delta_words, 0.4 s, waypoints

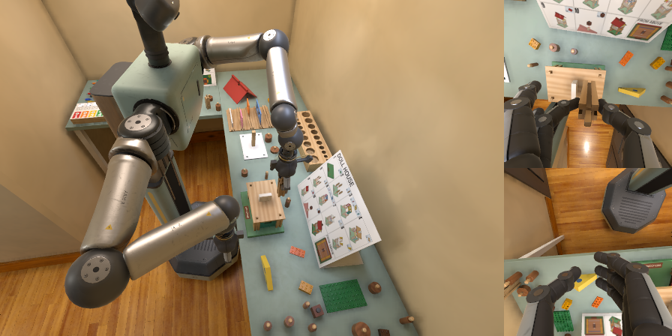R -69 843 308, 0 100 -1, -15 1 99, 20, tips 0 -20 145, 23 18 146, 0 18 147, -23 18 146. L 130 736 528, 1 100 0, 16 0 -99, 19, tips 0 20 144, 23 -77 145, 0 -17 146, -23 -77 146. Base. Camera 1035, 2 78 63, 100 -2 0

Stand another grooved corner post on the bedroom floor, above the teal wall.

R right 2 down 4 near 10 tipaway 1 open 1t500499499i500500500m500501500r500499500 L right 2 down 2 near 10 tipaway 1 tipleft 1 close 15t500489496i500500500m500518493r500501500 B515459507
